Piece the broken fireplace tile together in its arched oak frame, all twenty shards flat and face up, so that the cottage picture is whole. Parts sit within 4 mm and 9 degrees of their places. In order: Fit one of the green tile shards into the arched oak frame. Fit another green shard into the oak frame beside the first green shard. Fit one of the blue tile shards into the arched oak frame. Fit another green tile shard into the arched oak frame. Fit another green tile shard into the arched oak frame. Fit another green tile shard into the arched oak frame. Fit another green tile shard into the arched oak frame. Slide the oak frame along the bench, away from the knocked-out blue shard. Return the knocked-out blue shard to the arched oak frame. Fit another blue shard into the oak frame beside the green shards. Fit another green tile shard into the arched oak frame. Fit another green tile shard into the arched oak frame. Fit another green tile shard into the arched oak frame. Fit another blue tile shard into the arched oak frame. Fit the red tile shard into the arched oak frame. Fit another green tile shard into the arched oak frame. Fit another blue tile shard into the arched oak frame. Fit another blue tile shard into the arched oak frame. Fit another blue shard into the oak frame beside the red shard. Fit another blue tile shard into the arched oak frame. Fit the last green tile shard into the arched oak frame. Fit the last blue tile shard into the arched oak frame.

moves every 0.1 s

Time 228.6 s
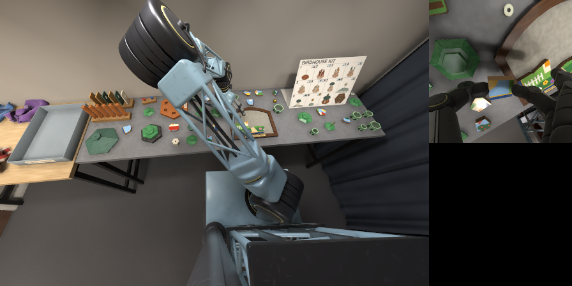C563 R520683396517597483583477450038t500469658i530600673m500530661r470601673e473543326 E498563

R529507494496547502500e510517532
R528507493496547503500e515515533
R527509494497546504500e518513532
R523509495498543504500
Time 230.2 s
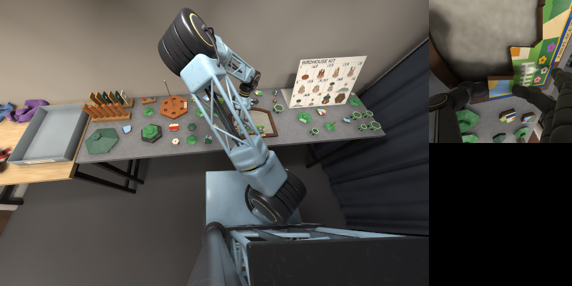C563 R535692392487595472507473404038t500469658i530600673m500530661r470600674e482553346 E498563

R499504500
hold
R500504500
R499504500
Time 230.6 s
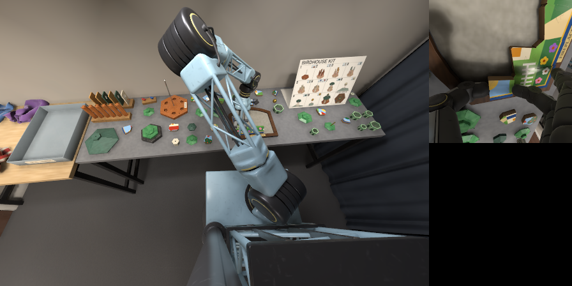C563 R535692392486596474507475403038t500469657i530600673m500530661r470600674e482553346 E498563

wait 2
R498503499
R498504499t500501500m500494497
Rm500498499
Rt500499500m500501500
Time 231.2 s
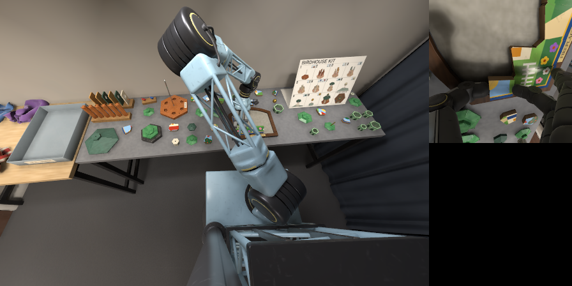C563 R535692392486596475506475403038t500470657i530600673m500530661r470600674e482553346 E498563

hold
R498503499t500498500m500501500
Rt500497501m500501500
Rt500496501m500502500
Rt500495501
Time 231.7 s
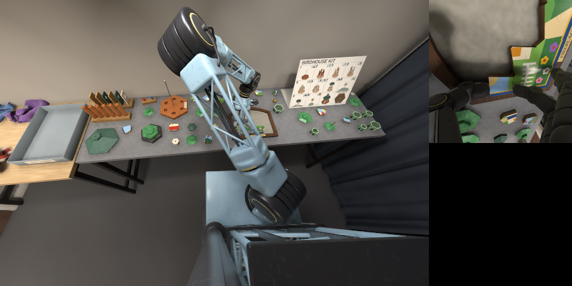C563 R535692392486596475506475403040t500469657i530600673m500532661r470600674e482553346 E498563

Rt500495501
Rt500494502
hold
Rt500494502
Rt500493502
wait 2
R498501501t500493503
R498497501t500492503
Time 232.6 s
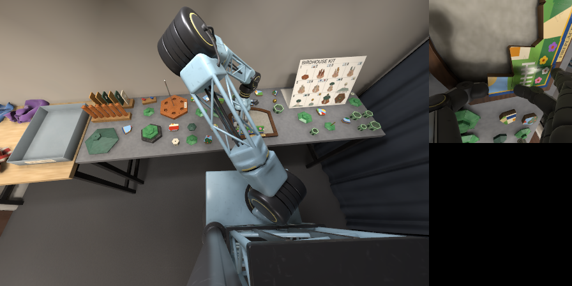C563 R535692392486596474506475403043t500467657i530600673m500533661r470600674e482553346 E498563

R498491501
R499486501
R500485500t500501499i500510494r500510494
R500487500499499500500t500502499i500515491m500502500r500516490e498496495
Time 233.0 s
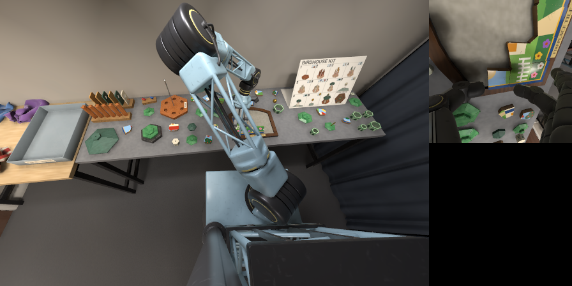C563 R534687392487595473507474404049t500461659i530602672m500533661r470602673e482550344 E498563

R498490499500495500500i500515491r500516489
R494492498501488499500i500511492m500501499r500514489
R485494494502475498500i500509493r500510492
R475496491503462497500i500508494
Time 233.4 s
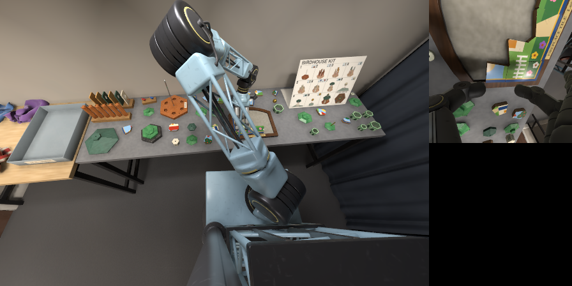C563 R532684391493596472524475406049t500463658i530618662m500534660r470621660e479547338 E498563

R467498488503454498500i500505496r500504497
R464499487504452498500i500503498e479484457
R464502486505451499500i500502499e483483455
R463503485505451499500e489481456
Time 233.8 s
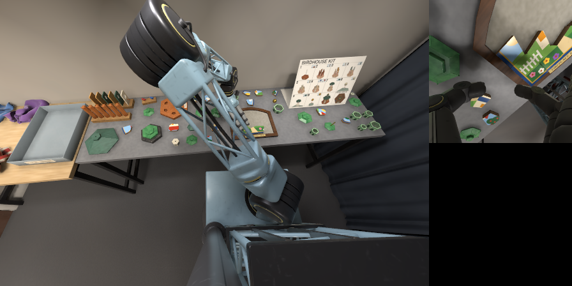C563 R518684386511597480577478440049t500463658i530625657m500534660r470625657e472541322 E498563

R464505485505451500500e498479461
R466506486505452501500i500501499e504477467
R468508486504453502500e511478475
R473509488504457503500e516480484
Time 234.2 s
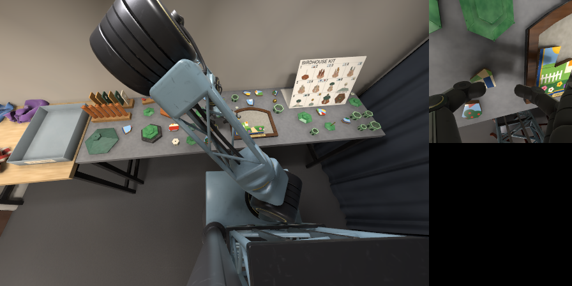C563 R504687381519598497598481502049t500463658i530623658m500534660r470625657e474532309 E498563

R482509492503468503500e515486494
R490507495502481502500e510492501
R496505498501492501500e506496503
hold
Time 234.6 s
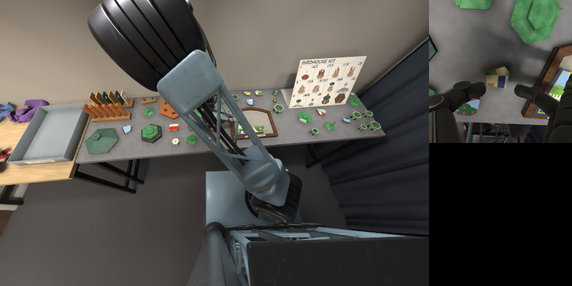C563 R499690378516599506593483534049t500463658i530623658m500534660r470625657e478528307 E498563

hold
hold
R500507501
R499514501
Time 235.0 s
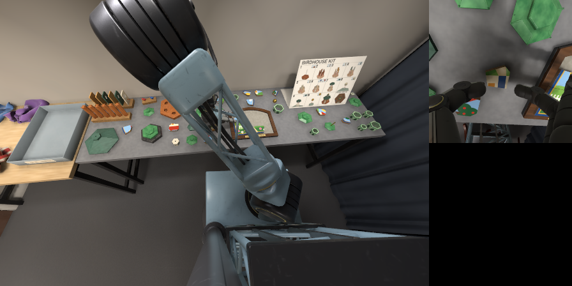C563 R499690379515599506593484533049t500463658i530623658m500534660r470625657e478528308 E498563

R500517501
R500514500
R501511500
R500507500
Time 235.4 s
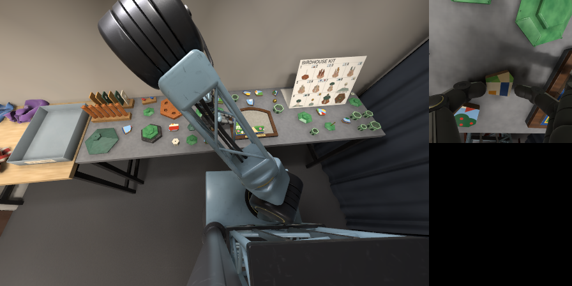C563 R499697379516599506593483533049t500463658i530623658m500534660r470625657e476532313 E498563

R500503500
R500501500
Rt500502500m500498500
Rt500505500m500495500
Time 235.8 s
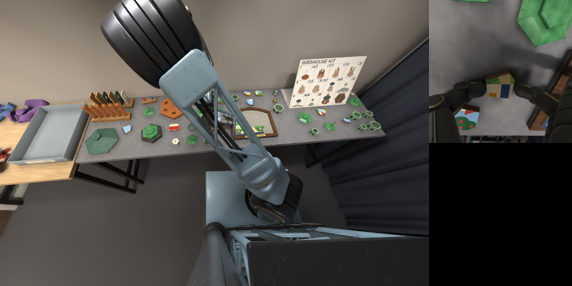C563 R499698379515599506593484533047t500464658i530623658m500534660r470625657e476532313 E498563

Rt500508500m500492500
Rt500510500m500490500
Rt500502500m500499500
Rt500503498i500499500m500496498r500497502
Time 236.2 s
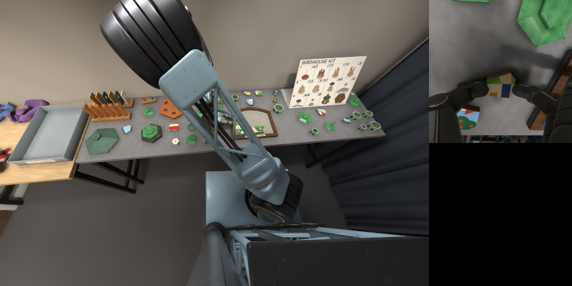C563 R499697379515599506593483533041t500467659i530623658m500531661r470625657e476532313 E498563

R501500500i500495504m500495497r500493506
R501498500t500504498i500493506m500494497r500493506
R500495500i500495504r500492506
R500492500i500497502r500492506
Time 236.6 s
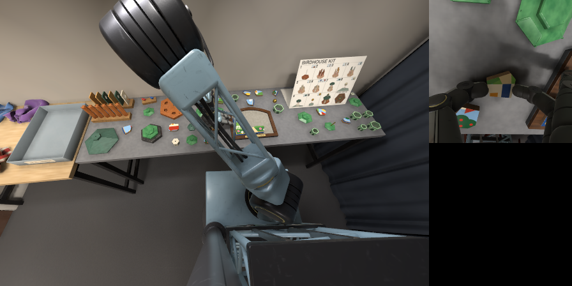C563 R499696379515599506593484533040t500467658i530614666m500531660r470615664e476532313 E498563

R500489500i500497502r500492506
R501486500i500497502r500492505
R500486500i500496503r500493505
R500491500
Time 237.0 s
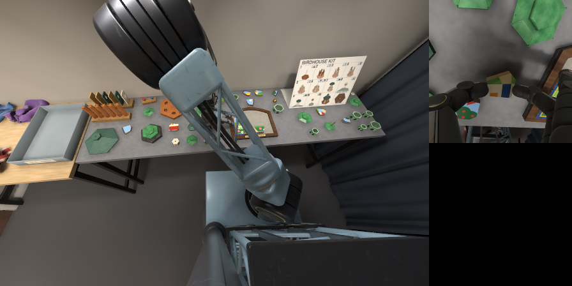C563 R499691379515599506593484533040t500467658i530610669m500531660r470607671e478529309 E498563

Rr500495502
Ri500501499r500499500
Rr500499500
R500499500r500497502
